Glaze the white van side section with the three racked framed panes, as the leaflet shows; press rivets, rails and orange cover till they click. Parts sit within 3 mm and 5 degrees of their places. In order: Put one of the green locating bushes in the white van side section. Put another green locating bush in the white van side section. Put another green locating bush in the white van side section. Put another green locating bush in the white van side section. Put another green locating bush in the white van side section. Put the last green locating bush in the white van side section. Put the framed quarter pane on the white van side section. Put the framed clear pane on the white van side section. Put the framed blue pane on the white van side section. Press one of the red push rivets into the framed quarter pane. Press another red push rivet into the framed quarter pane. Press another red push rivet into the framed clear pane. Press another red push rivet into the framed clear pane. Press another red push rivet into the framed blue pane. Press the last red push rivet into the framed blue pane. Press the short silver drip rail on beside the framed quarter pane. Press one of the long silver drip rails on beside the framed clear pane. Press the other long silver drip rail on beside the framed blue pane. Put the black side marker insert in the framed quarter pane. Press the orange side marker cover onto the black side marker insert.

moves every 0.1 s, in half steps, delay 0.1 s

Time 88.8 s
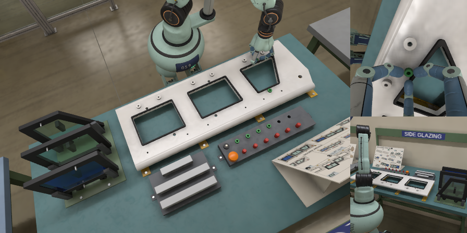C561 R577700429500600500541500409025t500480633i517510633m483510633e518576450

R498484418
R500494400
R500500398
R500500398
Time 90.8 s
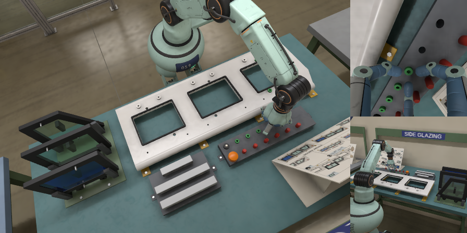C561 R576711346500600501541501409029t500478633i520511633m480511632e530612409

hold
hold
Rt500506500i496497500m504498500
hold
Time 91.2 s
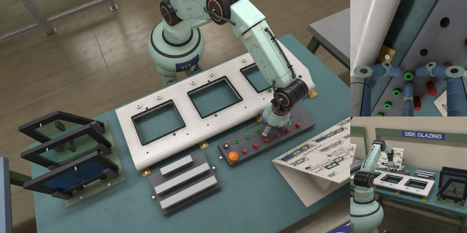C561 R576712346500600500541501409029t500478632i519511632m480511632e530612409

hold
Rt500504500i496498500m504498500
Ri496498500m504498500
Rt500503500i496498500
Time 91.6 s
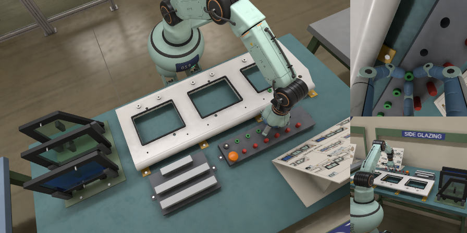C561 R576712346500600501541501409017t500485632i515508632m485509632e530612409

Rt500498500i501500500m504498500
Rt500500499i498499499m501499499
Rt500503498i496498497m504498497
R500500500i494497497m504498497
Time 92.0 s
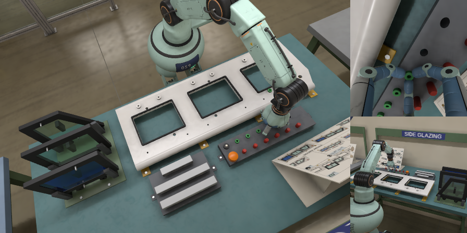C561 R576712346500600500541501409015t500485632i514508632m487507632e530612409

R500488500i496498498m503498498
R500472500t500502499
R500456500
R496446501
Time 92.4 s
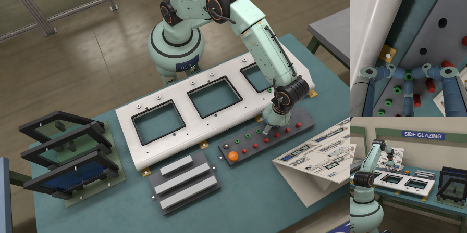C561 R576709346500600501541501409013t500486632i513507632m487507632e530610410

R471446507m503499498
R441452513
R418468518
R406486521
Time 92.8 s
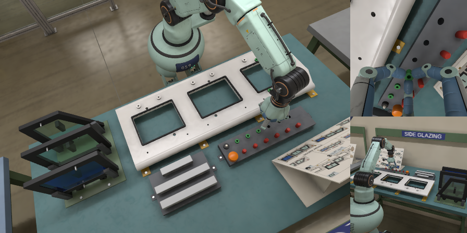C561 R568698348500600500541500409013t500486632i513507632m487507632e522599415

R400498522
R401498524t500503498i496497497
R399496525i495497497m504498498
R400496522t500504498m505497497
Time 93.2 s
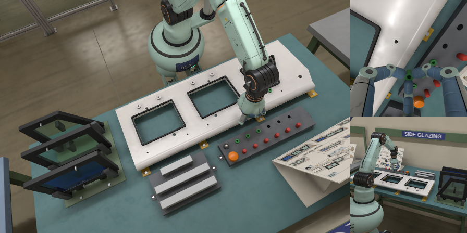C561 R546697353500600500541500409013t500486632i513507632m487507632e512589421

R404498521
R410500520i495497497
R436506516t500503498
R459512509
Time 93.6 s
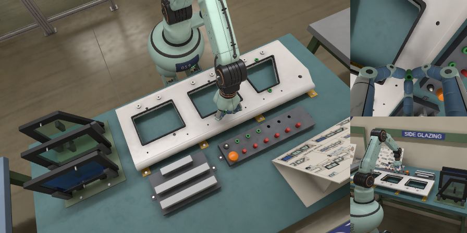C561 R526696357500600500541500409013t500486632i513507632m487507632e504584425

R480510504
hold
R500500500
hold
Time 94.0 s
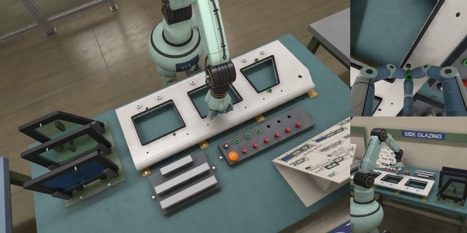C561 R523698358500600501541501409013t500486632i513507632m487507632e503583425

R500502500
R500512502
R500522502
R500522502
R500518500
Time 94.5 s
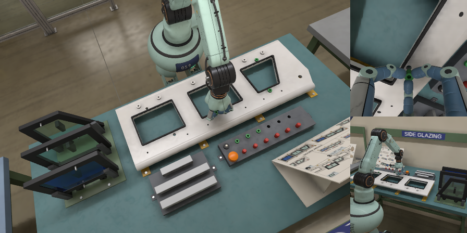C561 R523701358500600501541501409013t500486632i513507632m487507632e504585423

R500512500
R500508500
hold
R500502500
